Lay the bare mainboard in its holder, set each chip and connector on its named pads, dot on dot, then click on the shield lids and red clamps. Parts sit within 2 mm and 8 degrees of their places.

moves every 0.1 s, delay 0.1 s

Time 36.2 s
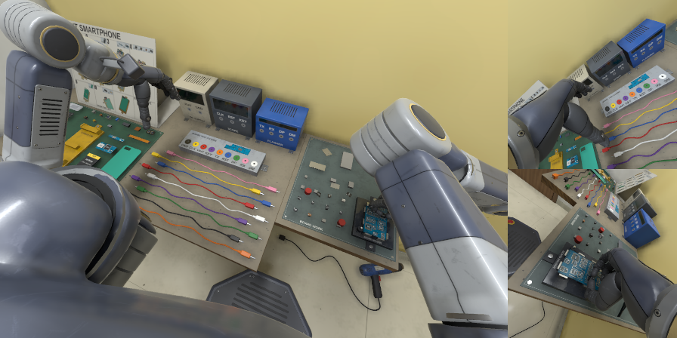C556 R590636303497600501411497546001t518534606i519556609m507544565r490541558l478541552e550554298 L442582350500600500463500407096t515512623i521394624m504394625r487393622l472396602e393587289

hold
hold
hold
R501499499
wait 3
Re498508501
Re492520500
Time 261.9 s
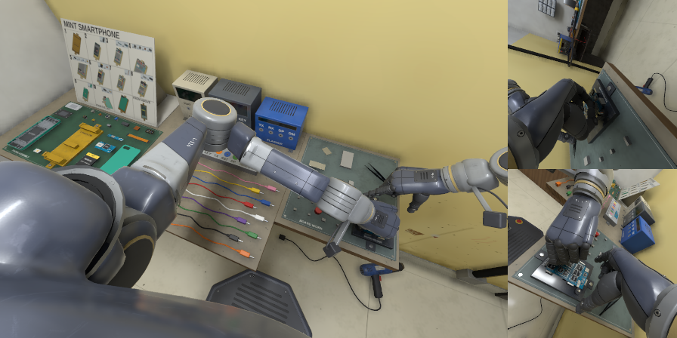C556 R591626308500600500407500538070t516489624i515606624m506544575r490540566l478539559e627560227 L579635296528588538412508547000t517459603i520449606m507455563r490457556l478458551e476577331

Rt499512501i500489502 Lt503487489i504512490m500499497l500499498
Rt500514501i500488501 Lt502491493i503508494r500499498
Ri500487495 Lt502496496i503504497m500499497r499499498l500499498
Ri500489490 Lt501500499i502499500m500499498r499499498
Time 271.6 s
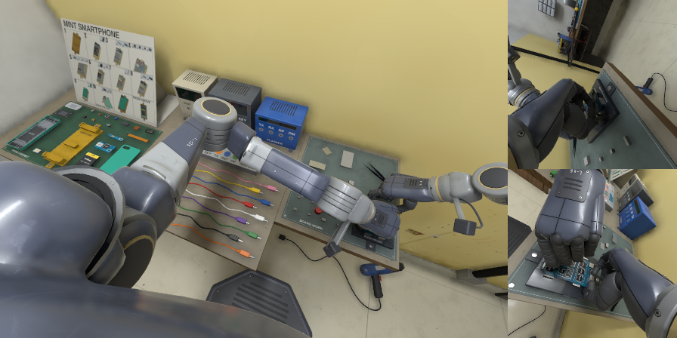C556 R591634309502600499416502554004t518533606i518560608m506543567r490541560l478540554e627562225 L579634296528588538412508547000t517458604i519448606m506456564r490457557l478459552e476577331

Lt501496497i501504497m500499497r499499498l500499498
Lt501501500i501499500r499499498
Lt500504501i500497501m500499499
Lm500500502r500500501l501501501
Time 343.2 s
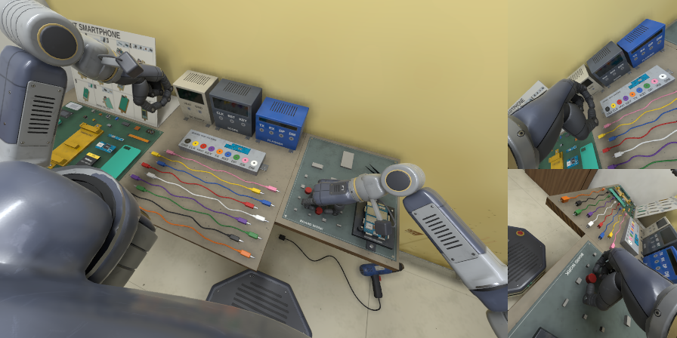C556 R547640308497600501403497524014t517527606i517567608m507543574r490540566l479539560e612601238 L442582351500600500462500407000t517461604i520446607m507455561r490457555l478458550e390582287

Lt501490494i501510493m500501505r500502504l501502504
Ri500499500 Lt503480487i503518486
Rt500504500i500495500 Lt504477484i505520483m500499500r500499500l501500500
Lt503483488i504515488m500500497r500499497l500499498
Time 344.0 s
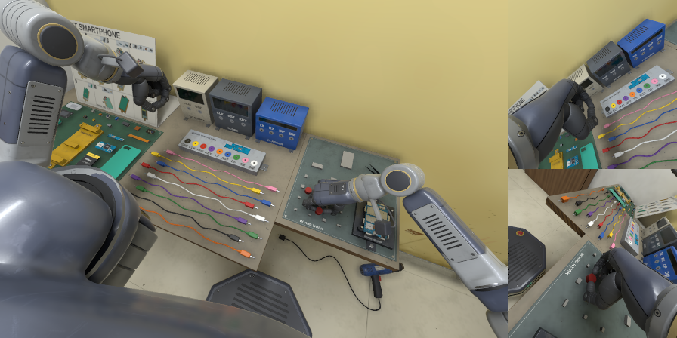C556 R547640308497600501403497524007t518530607i518561608m507543574r490540566l479539560e612601238 L442582351500600500462500407000t517458603i519448606m507455562r490457555l478458551e390582287

Rt501515492i503485490m500500497r500500497l500500497 Lt500503502i500497502m500499499l500499499
Rt502521489i504481487m500500497 Li499497502m500500503r500500502l500501502
R505497497500501500500t502520489m500500497r500500497l501500497 Lt500502501m500501505r500501504l501501503
R511494493500502500500t502522487i505478486m500500497r500500497 Lt502490494i502510494m500501505r500501504l501502504
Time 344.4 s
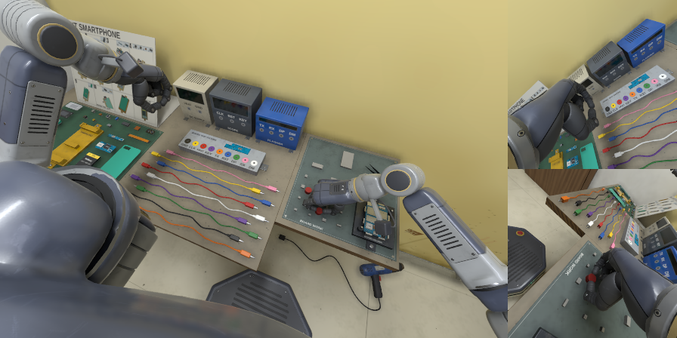C556 R548640307498600501403497525006t518531606i519561608m507543571r490540563l479540557e612601237 L442582351500600500462500407000t517461605i520445607m507455563r490457557l478458551e390582287

R522488487500503500500m500500497r500500497l500500498e508495480 Lt503480486i504519486l501501502
R533481480500505500500m500500497r500500497l500500498e511491469 Lt504478483i506520483m499500500r500500499l501500500
R540481477500507500500i505478485m500500497r500500497l500500498e509492463 Lt503483488i504516488m500500497r500499497l500499498
R542485477500507500500e505494462 Lt502487491i503512491
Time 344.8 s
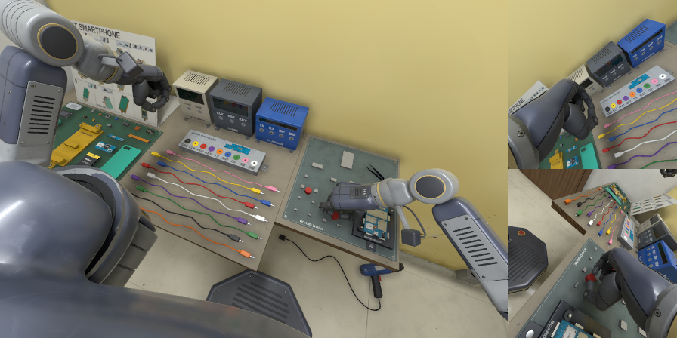C556 R561633300498600501405497532005t519532606i518561609m507543567r490540560l479540554e615598225 L442582351500600500462500407000t518458604i519448606m506456565r490458557l478459552e390582287

R535492480500506500500i505478484m500500497r500501498l500501498e501496469 Lt502492494i503508494m500500497r500499498l500499498
R523497486499504500500 Lt501496497i502504497m500499497r500499498l500499498
R512501493 Lt500501500i501499500r500499498
R505501497m500501498r499501499l500501499 Lt500504501i501497501m500499499
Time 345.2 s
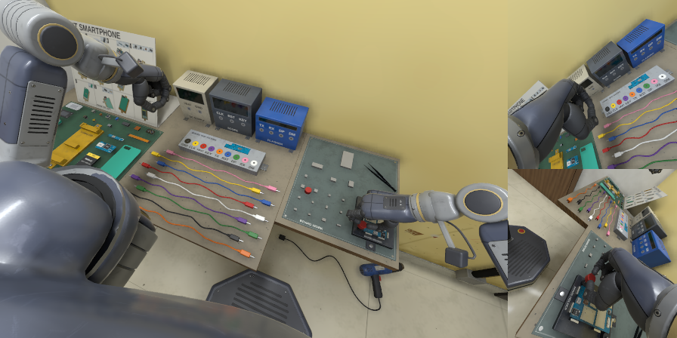C556 R572631294497600501407497538005t519532607i518561609m507543564r491541558l479541552e615597214 L442582351500600500462500407000t518458603i521448606m506455561r490456555l478458550e390582287

R501501499 Lm500500503r500501502l501501501
Lm500501505r500501504l501502503
Rt500521487r500501499 Lt502490495i501510495m500501505r500502504l501502504
Lt503480487i503518487
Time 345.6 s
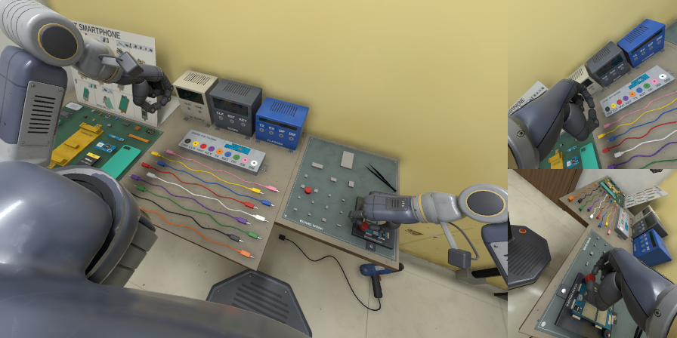C556 R572631294498600501407497538006t519532607i518561609m507544563r490541557l478541551e615598214 L442582351500600500462500407000t518460604i520447606m506456565r490458558l478459553e390582287

Lt504478484i505519484m500500499r500500499l500499500
R500500499501500500500 Lt503483488i504515489m500500497r500499497l500499498
R500500499502500501500 Lt502488492i503511493
R500500499502500502500 Lt501492495i502507495m500500497r500499498l500499498
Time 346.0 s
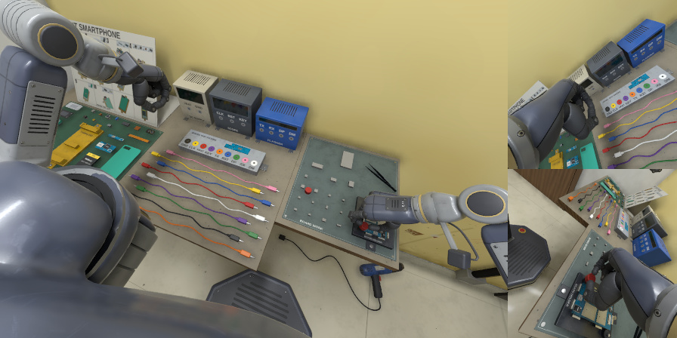C556 R572631294497600502407496538006t519532607i518561609m507544563r490542556l478541551e615598213 L442582351500600500462500407000t518458604i519448606m506456563r490458556l478459552e390582287

R500501499502500501500 Lt500497497i501503498m500499497r500499498l500499498
R501503499 Lt500502500i501498501r499499498
R500504499501500500500 Lt499504501i500497502m500499499
R500504499 Lm500500503r500500502l501501502
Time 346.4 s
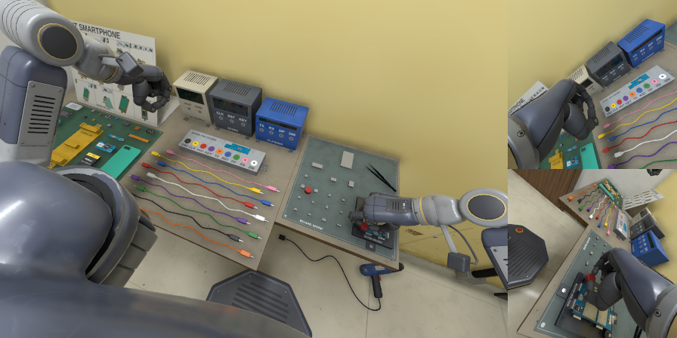C556 R572633294496600504407495537006t519532607i518561609m507544563r490542556l478541551e614599212 L442582351500600500462500407000t518460604i520446607m507455560r490457554l478458550e390582287

R500505499 Lt501496499i501504498m500501505r500501504l501501503
R500506499 Lt503485491i503514490m500501505r500501504l501501503
R500508499 Lt505477483i505521482m500501502r500501502
R500509499 Lt504481486i504517486m500499498r500499498l500499498
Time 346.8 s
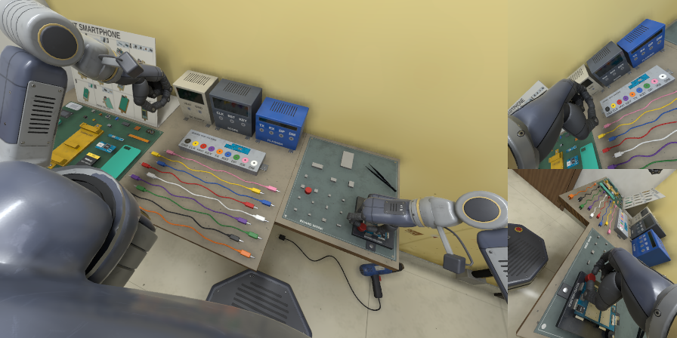C556 R572635294496600505408494538006t519532606i518561609m507544563r490542556l478541551e613600212 L442582351500600500462500407000t517458603i519448606m507456566r490458558l478459553e390582287

R500513499 Lt503485490i504514490m500500497
R500514499 Lt502489493i503510493
R500514499499500500500 Lt501494496i502506496m500499497r500499498l500499498
Lt501498499i501502499m500499497r500499498
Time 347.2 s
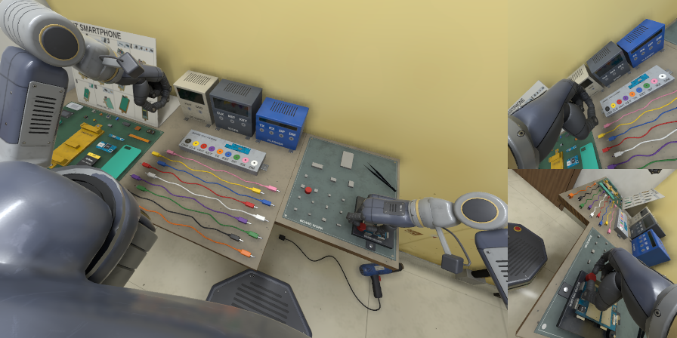C556 R573635295495600505408494538006t520533604i518562607m507544563r490542556l478541551e613601212 L442582351500600500462500407000t518458603i520448606m507455562r490457556l478458550e390582288

R500511498t501521490i505477487m500501500r500501499 Lt500503501i500497501r500499498l500499498
R500507498 Li497496502m500500501r500500501l501501501
R499502498 Lt500503501m500501504r500501503l501502503
R499499499 Lt501495498i501505498m500501506r500502505l501502504
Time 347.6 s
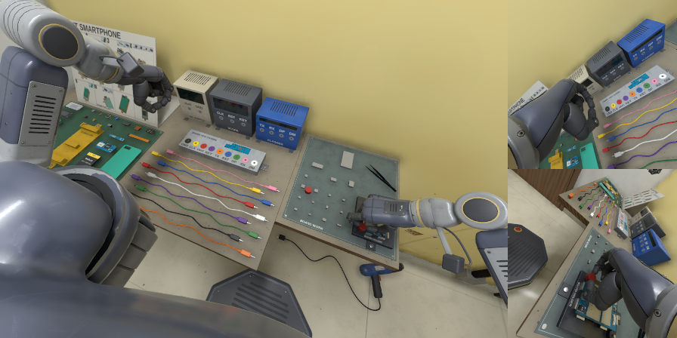C556 R573635294496600504408494538006t520532605i518562608m507545563r490543556l478541551e613601212 L442582351500600500462500407000t518461604i520445607m507455562r490457556l478458550e390582287

R500497499 Lt502485491i503515490m500501505l501501503
R500497498 Lt504477483i504521482m500500502r500501501
R500497498t501521486i505478484 Lt504480486i504518486m500500497r500499497l500499498
Lt503485490i504514490m500500497r500499497
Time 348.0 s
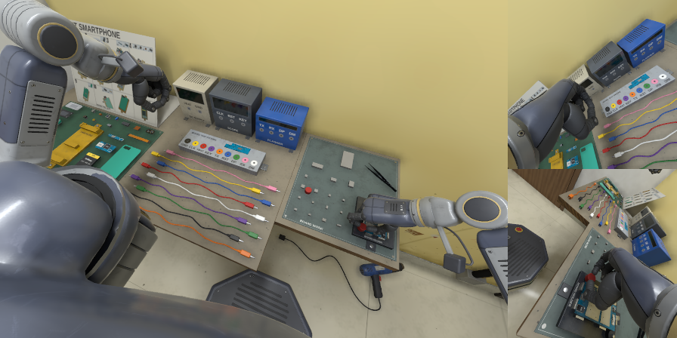C556 R572634294496600504408495538006t519533607i518561609m507545563r490543556l478541551e613601212 L442582351500600500462500407000t517458604i519448606m507455565r490458558l479459553e390582287

Lt502489493i503510493m500500497
Lt502494496i502506496m500499497r499499498l500499498
Lt501499498i501502498r499499498
Rt501521488i505478485 Lt500504501i500497501m500499497r499499498l500499498
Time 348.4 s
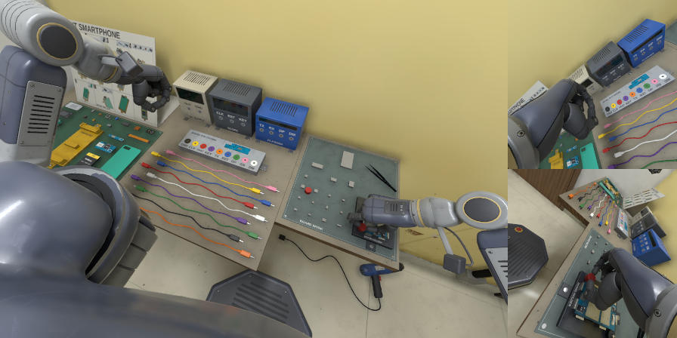C556 R572634294496600504408495538006t519533607i518561609m507545563r490543556l478541551e613601211 L442582351500600500462500407000t518458604i522449606m507455561r490457555l478457550e389582287

Rt500510495i502488494 Lm500500501r500500501l500500501
Rt500499500i501500500 Lm500501504r500501503l501502503
Rt500498500i500502500 Lt501495498i501505498m500501506r500502504l501502504
R500498499t501497500i500503500 Lt503484490i503514490r500501503
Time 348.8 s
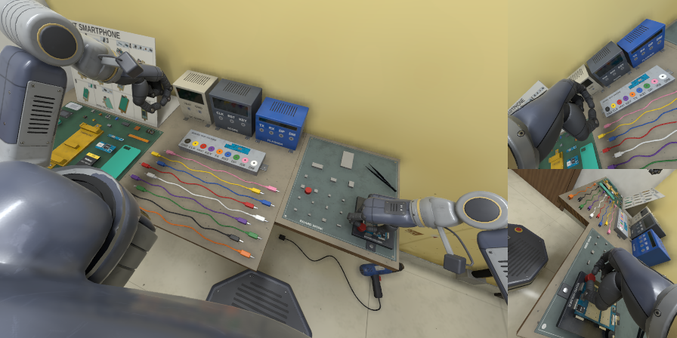C556 R572634294496600504408494538007t519532607i518562610m507545563r490543556l478541551e613601212 L442582351500600500462500407000t517461604i520447607m507455564r490458557l478459552e390582287

Rt500496501i499504499 Lt504476483i504521483m500500501r500500501
Rt499496499i499505499m500499503r500499502l500499502 Lt504480486i504517486m500500497r500499498l500499498
Rm500498507r500499504l501497503 Lt503485490i504514490
Rt498498499i500502499m500498507r500497505l500498505 Lt502489493i503510493r500499498
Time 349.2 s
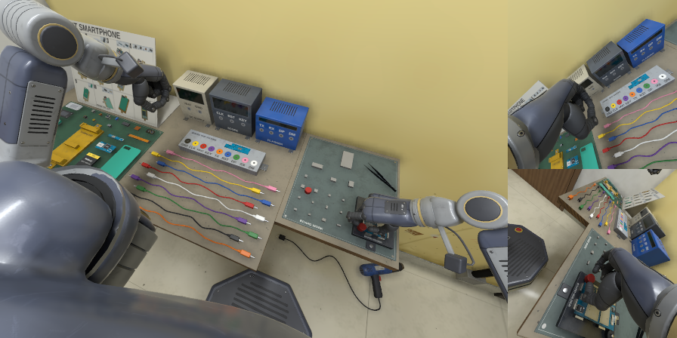C556 R572634294496600504408494538013t519528606i517567609m507544566r490542558l478540553e613600212 L442582351500600500462500407000t517458604i519448606m507455563r490457557l478458551e390582287

Rt499499500i500500499m500499507r500499506 Lt502494496i502506496m500499497r500499498l500499498
Rm500500505l500500502 Lt501499498i501502498r500499498
Rr500500504l501500502 Lt500504501i500497501m500499497r500499498l500499498
Lm500500501r499500500l501500501
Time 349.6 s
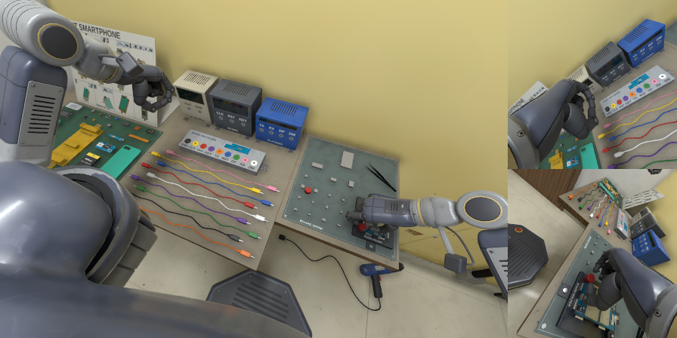C556 R572634294496600504408494538014t518527606i517568608m507543573r490541564l478539557e613600212 L442582351500600500462500407000t518459604i521448606m507454560r490456555l478457549e390582287

R500498499r500500502l501500502 Lm500501504r500501503l501501503
R500495499l500500502 Lt501495498i501505498m500501506r500502504l501502504
R498493501500503500500e504495502 Lt503484490i503514490m500501505r500502503
R494492505500507500500 Lt504477483i504521483m500500502r500501501
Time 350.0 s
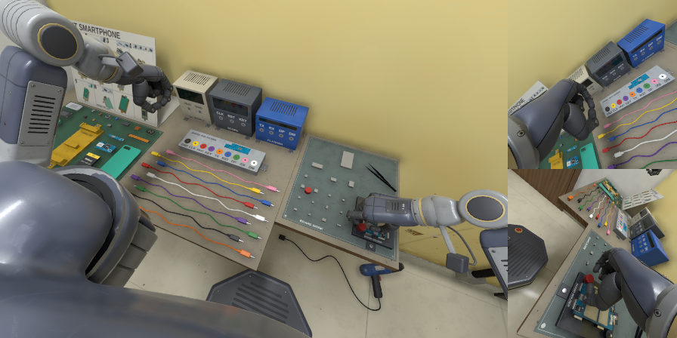C556 R572632295496600504408494540014t518527606i517568608m507543574r490540566l479539559e614599212 L442582351500600500462500407000t518459604i520448606m507456566r490458558l478459553e390582287

R488494511500514500500 Lt504480486i504518486m500500497r500499498l500499498
R480498519500523500500 Lt503485490i504514490m500500497r500499497
R474501525499531499500 Lt502489493i503510493m500500497
R469500529499537499500 Lt502494496i502506496m500499497r500499498l500499498
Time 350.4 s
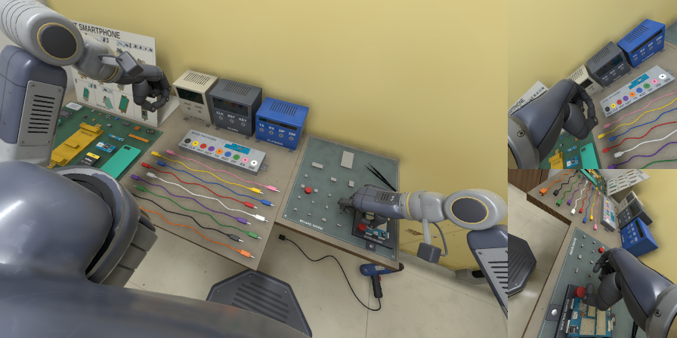C556 R564631303498600504426496567014t518527606i517568608m507543574r490540566l479539559e613602216 L442581351500600500462500407000t517458604i519448606m507456563r490457556l478458551e390582287

R466500532499539500500 Lt501498498i501502498r500499498
R466499533500540501500 Lt500503501i500497501m500499497r500499498l500499498
R468500531500539500500 Lm500500501r500500501l501500501
R472501528500535500500 Lt500503501m500501504r500501503l501501503
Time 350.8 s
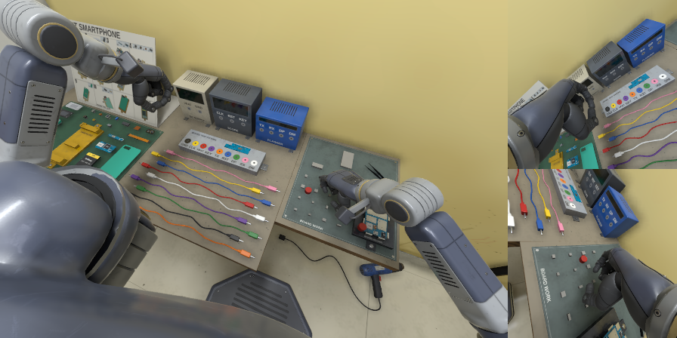C556 R550631317500600502476498597014t518527606i517568608m507543574r490540566l479539559e605610235 L442582351500600500462500407000t517460604i520446607m507454560r490457555l478457549e390582287

R478503522501528500500 Lt501493496i501507496m500501506r500502504l501502504
R485505513501518500500 Lt503482488i503517488r500501503
R492505507500510500500 Lt504477483i504520483m500500501r500500501l501500501
R498503502 Lt504482487i503516488m500500497r500499497l500499498
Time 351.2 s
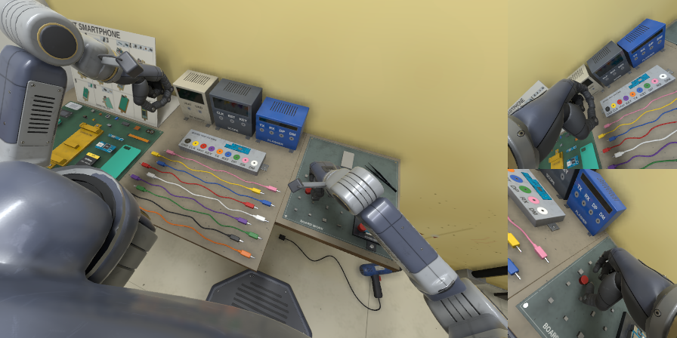C556 R543633324500600503506497600014t518527606i517568608m507543574r490540566l479539559e596613248 L442582351500600500462500407000t517458603i520448605m507455566r490458559l478459553e390582287

R500502499500501500500 Lt503486491i503512491r500499497
Lt503491494i503509494
Lt502496497i502504497m500499497r500499498l500499498
Lt501500499i501500500r500499498
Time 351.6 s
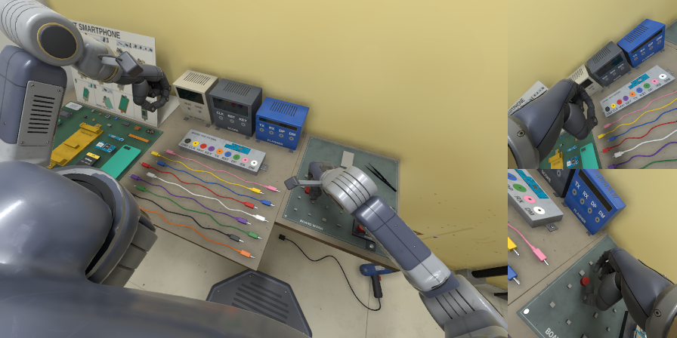C556 R543633324500600502507498600014t518527606i517568608m507543574r490540566l479539559e595613248 L442582351500600500462500407000t516458604i519448606m507455562r490457556l478458551e390582287

Lt501504501i501497502
R501503499 Li499497502m500500502r500500501l501501501
R501509499 Lm500501504r500501503l501502503
R501512499 Lt501492496i501507495m500501506r500502505l501502504
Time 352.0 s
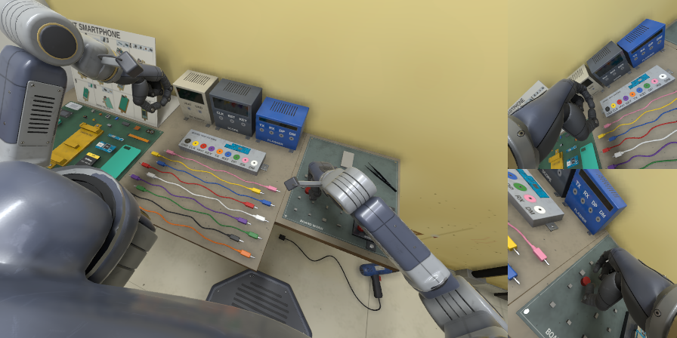C556 R542635324500600502506498600014t518527606i517568608m507543574r490540566l479539559e595614247 L442582351500600500462500407000t517462604i520445608m507455563r490457556l478458551e390582287

R501511499 Lt503482488i504517487r500501503
R500509499 Lt504477483i504521482m500500501r499500500l500500501
R500506499 Lt504482488i503516488m500500497r499499497l500499498
Lt503486491i503513491
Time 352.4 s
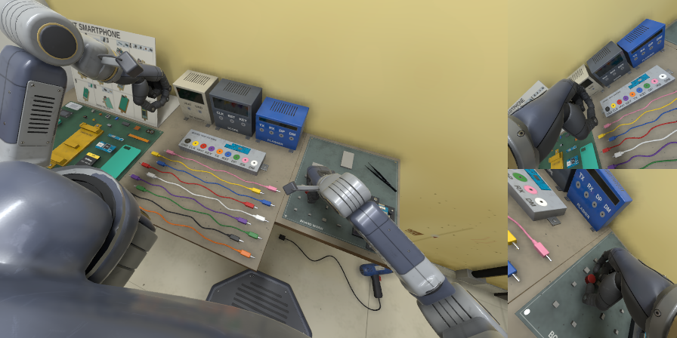C556 R542640324500600502507498600014t518527606i517568608m507543574r490540566l479539559e594616244 L442582351500600500462500407000t517458603i519448606m507455565r490458558l478459553e390582287

R501501499 Lt503490494i503509494m500500497l500499498
Lt502495497i502505497m500500497r500499498l500499498
Lt501500500i501500500r500499498
Lt500503501i500497501m500499498r500499498
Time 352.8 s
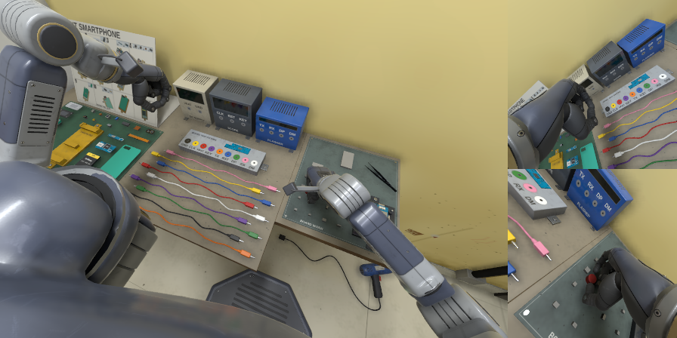C556 R543640324500600502507498600014t518527606i517568608m507543574r490540566l479539559e594616244 L442582351500600500462500407000t517459604i521448606m507456561r490457555l478458550e390582287

Rt500505500i501495500 Lt500503501m500500502r500500501l501501501
Li499498501m500500504r500501503l501501503
Ri501495500 Lt502492496i502508496m499501506r500502505l501502504
Ri500495500 Lt503482488i504517488r500501503
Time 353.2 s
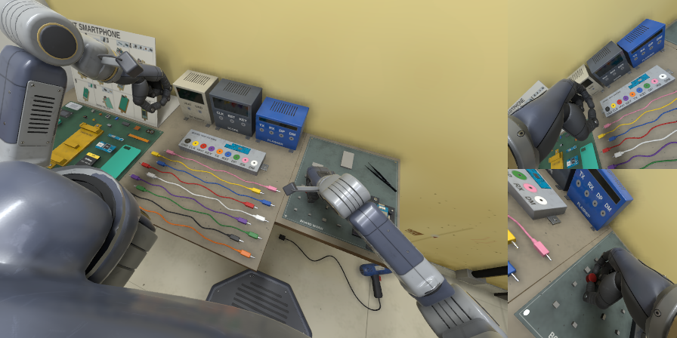C556 R543640324500600502507498600008t518531607i518563608m507543574r490540566l479539559e594616244 L442582351500600500462500407000t517460604i521447607m507456565r490458558l478459552e390582287

Rt500500499i500497499 Lt504477483i503520483m500500501r500500501l501500500
Rt501509495i502490494m500500498r500500498l500500498 Lt504482487i501515489m500500497r500499497l500499498
Rt502518490i504483489m500500497r500500497l501500497 Lt504486490i503512491
Rt502520489i504482488m500500497 Lt504491493i503508494m500500497l500499498
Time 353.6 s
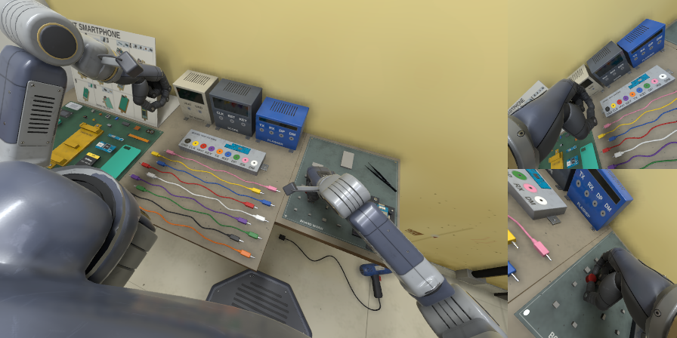C556 R543640324500600502507498600006t518531606i518561607m507543572r490540564l479539558e594616244 L442582351500600500462500407000t516458604i519449606m506456564r490457557l478459552e390582287

R500498499t502521488i504480487m500500497r500500497l501501497 Lt503495496i502504497m500499497r500499498l500499498
R500496499t502522488i504479488m500500497r500500497 Lt502500499i501500500r500499498
R503492498t502522487m500500497l500500498 Lt501504501i500496502m500499498r500499498
R508487496i504479487m500500497r500500497l500500498e507494501 Li499496502m500500502r500500501l500500501
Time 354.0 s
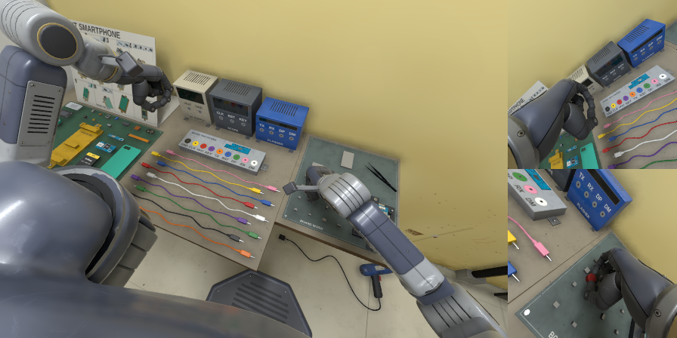C556 R543638324500600502507498600005t518532607i519561608m507543568r490540561l479540555e594615245 L442582351500600500462500407000t517460604i521447606m506455561r490457555l478458550e390582287

R515483494501499500500 Lt500502501m500501504r500501503l501501503
R525482491500497500500i504479485m500500497r500501497l500501498 Lt502492496i502508495m500501505r500502504l501502504
R536484487500496500500 Lt504481488i504517487
R545489484500495500500e519494463 Lt505477484i503521483m500500501r499500500l501500500
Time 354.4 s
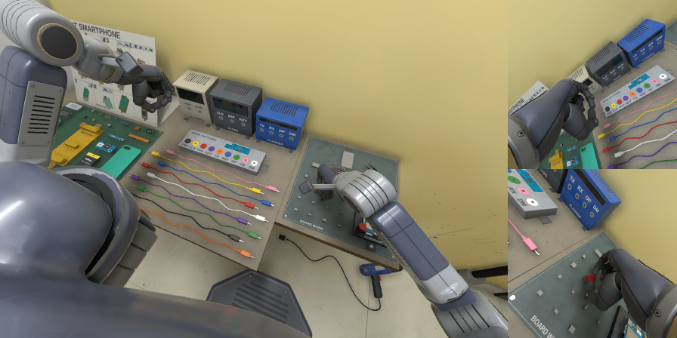C556 R554631321500600503503497600005t518532607i518561608m507543565r491541558l479540552e600613238 L442582351500600500462500407000t517458603i523449605m506456566r490458558l478460553e390582287

R551495481500494500500m500501498r499501498l500501499e518492456 Lt504482487i501515489m500500497r500499497l500499498
R554498481500494500500 Lt504486491i503513492
R554499481500494500500 Lt504491494i503509494l500499498
R554499481500495500500 Lt503495497i502504497m500499497r500499498l500499498
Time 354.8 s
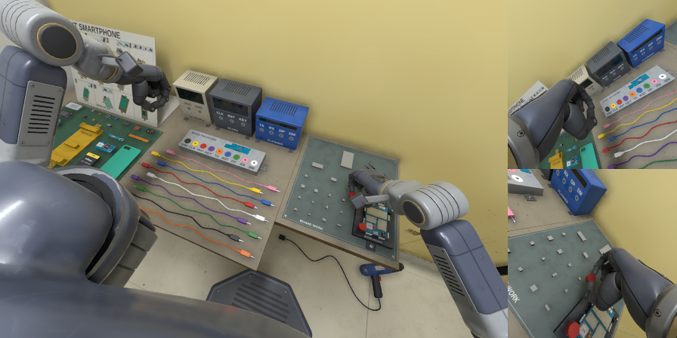C556 R576630313500600503494497600006t518532607i518561608m507544563r490542556l478541551e606610219 L442582351500600500462500407000t516458604i519449606m506456563r490457556l478458551e390582287

R550500483500495500500 Lt502500499i501500499r499499498
R542501486499496500500e506489476 Lt501503501i500496501
R531501489499497500500e504491484 Li499497502m500500502r500500501l500501501
R520502492500498500500e501495490 Lm500501504r500501503l501501503
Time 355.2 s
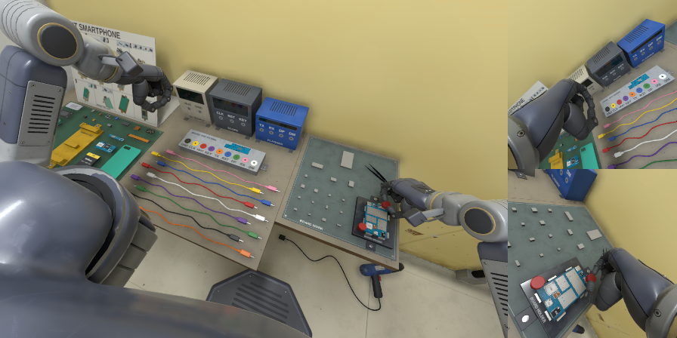C556 R595630307499600503488497599006t518532607i518561608m507544563r490542556l478541551e608606207 L442582351500600500462500407000t517460604i520446607m506455561r490457555l478458550e390582287

R511502495 Lt502492496i502508496m500501505r500502505l501502504
R504502498 Lt504482488i504517487r500501503l501501503
R501501499500500499500 Lt505478483i503520482m500500501r500500501l501500500
Lt504482487i501515489m500500497r500499497l500499498
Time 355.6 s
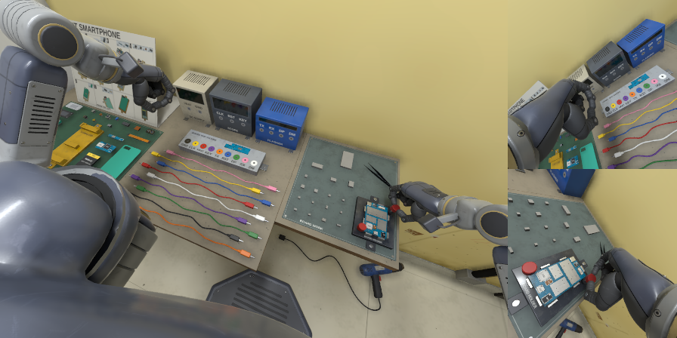C556 R598631306500600503487497599006t518532607i518561608m507544563r490542556l478541551e607605206 L442582351500600500462500407000t516458603i520449605m506456566r490458559l478459553e390582287

Lt504486490i503512491
Lt504491494i503508494l500499498
Lt503496497i502504497m500499497r500499498l500499498
Lt502500499i501500500r500499498
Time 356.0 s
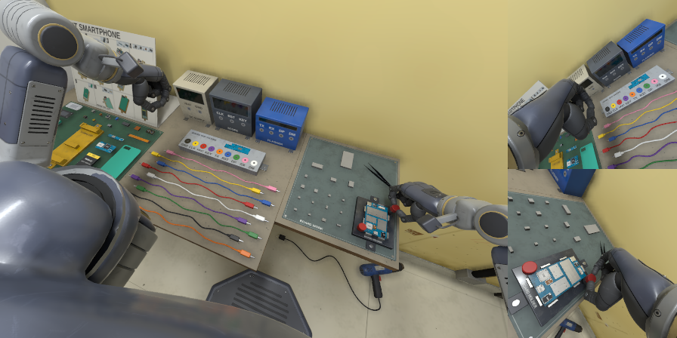C556 R598631306500600503487497599006t518532607i518561608m507544563r490542556l478541551e607605206 L442582351500600500462500407000t515458603i519449606m506456562r490457556l478458551e390582287

R499500499498500501500 Lt502504501i501496502
R499500499496500501500 Lm500500502r500500501l501500501
R500501499 Lm500501504r500501503l501501503
R500502499498500500500 Lt501492496i501508495m500501506r500501504l501502504
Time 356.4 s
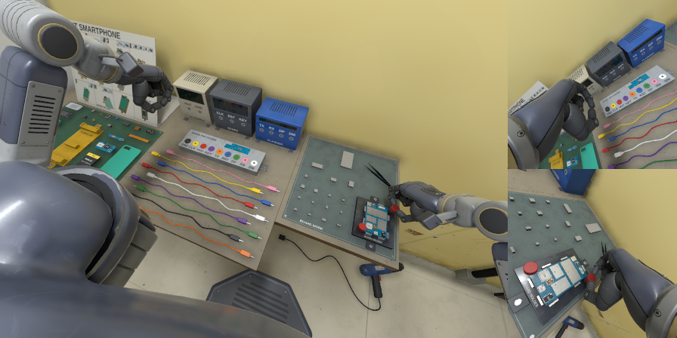C556 R598632306499600499487501599006t518532607i518561608m507544563r490542556l478541551e609604207 L442582351500600500462500407000t517462604i520445607m506455563r490457556l478458551e390582287

R500503499 Lt503482488i503517487r500501503
R499504499 Lt504477484i503521483m500500501r500500501l501500500
R499505499 Lt503482487i502516488m500500497r500499497l500499498
R500506499 Lt503486491i503513491r500499497
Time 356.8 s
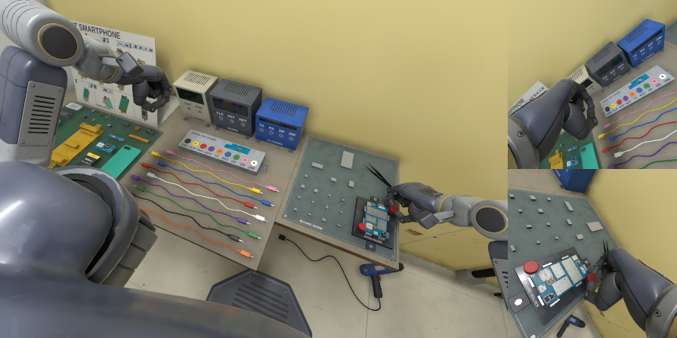C556 R598633306499600498487502599006t518532607i518561608m507544563r490542556l478541551e609605208 L442582351500600500462500407000t516458603i520448606m506456565r490458558l479459553e390582287

R500508499 Lt503490494i503509494m500500497l500499498
R499511499 Lt502495497i502505497m500499497r499499498l500499498
R499511499 Lt502500500i501500500r499499498
R499513499 Lt501503501i500497501m500499498
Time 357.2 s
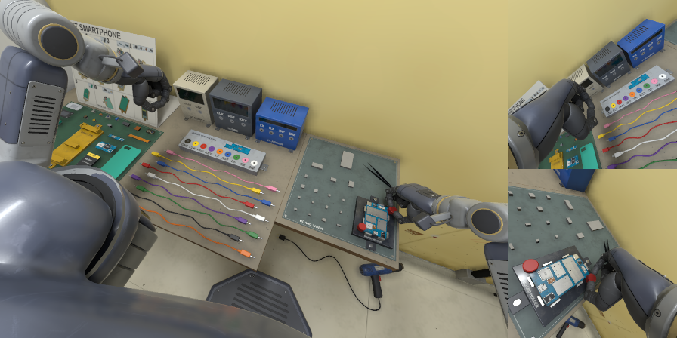C556 R598635306500600499487501599006t518532606i518561607m507544563r490542556l478541551e608606208 L442582351500600500462500407000t517458604i521448606m507455561r490456555l478458550e390582288

R499514499 Lm500500502r500500501l500501501
R499513499 Lm500501504r500501503l501501503
R499510499 Lt502492496i502508496m500501506r500502504l501502504
R499507499 Lt503482488i504517488m500501504
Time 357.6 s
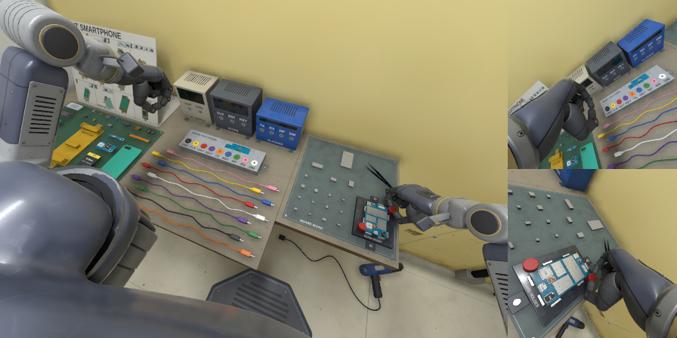C556 R598635306500600499487501599006t518532605i518562607m507544563r490542556l478541551e608606207 L442582351500600500462500407000t517459604i521447606m507456565r490458558l478459552e390582288

R499502499 Lt504478483i503520483m500500501r500500501l501500500
R499499499 Lt503482487i501515489m500500497r500499497l500499498
R499497499 Lt504486490i503512491r500499497
R499495499 Lt504491494i503508494m500500497l500499498
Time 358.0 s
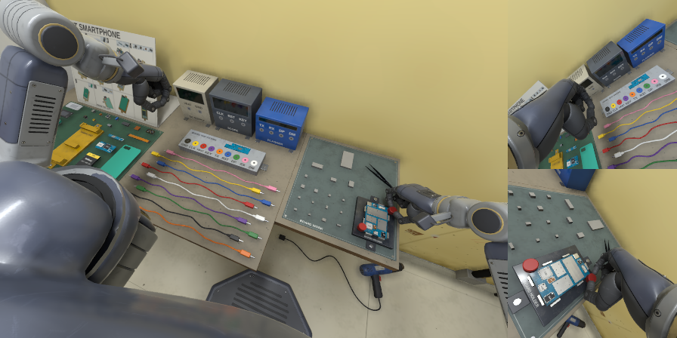C556 R598635305499600497487502599006t518532607i518561608m507544563r490542556l478541551e608606207 L442582351500600500462500407000t515458604i519449606m507456564r490457557l478459552e389582287

Lt503496497i502504497m500500497r500499498l500499498
Lt502500499i501500500r500499498
Lt502504501i501496502m500499498r500499498
Lm500499501r500500501l501500501
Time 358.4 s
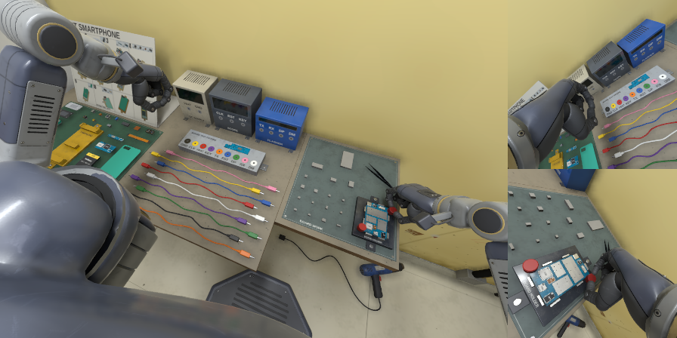C556 R597634305499600497487502599006t518532607i518561609m507544563r490542556l478541551e607606207 L442581351500600500462500407000t517459604i521447606m507456561r490457554l478458550e389582287

Lm500500504r500501503l501501503
Lt501492496i501508495m500501506r500502505l501502504
Rt501513493i502487493r500501500 Lt503482488i503517487m500501504r500501503
Rt500501499i500499499r500500499 Lt504477483i503521482m500500501r499500500l501500500
